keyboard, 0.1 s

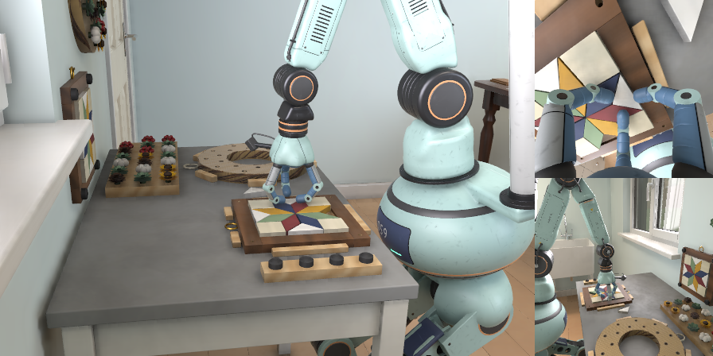R 53 416 1093, -1 100 6, 77 -3 64, 30, tips 0 -23 132, 20 11 133, -20 11 132. Base. Camera 443, 0 32 95, 100 -1 0

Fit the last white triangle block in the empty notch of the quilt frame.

> r2 x1
